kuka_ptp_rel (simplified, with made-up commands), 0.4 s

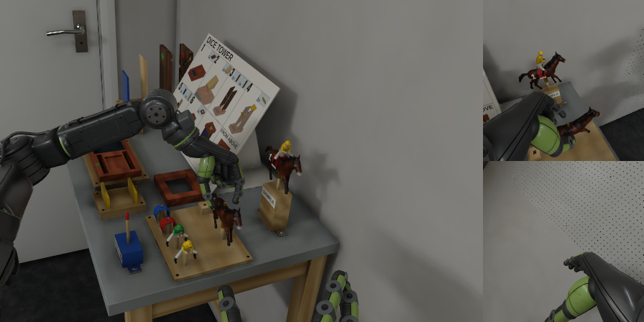R joints 52 21 -35 137 12 -56 119, 414 26 309, 23 96 14, 90 -26 34, 96, tips 15 -12 123, 21 106 124, 4 106 125, -13 107 122, -28 104 102. L joints -33 81 58 102 95 -71 31, 426 464 102, 13 -45 -89, -96 -28 0, 21, tips 15 -21 124, 15 -72 125, 6 -43 74, -10 -40 66, -21 -39 60. Torso joints 281. Camera 291 -293 655, 18 84 -51, 98 -15 10

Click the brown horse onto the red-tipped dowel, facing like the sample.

L: PTP_REL {A1 -3.16, A2 -0.44, A3 -0.12, A4 1.99, A5 -0.97, A6 3.29, A7 1.17}
L: GRIP(20.5)
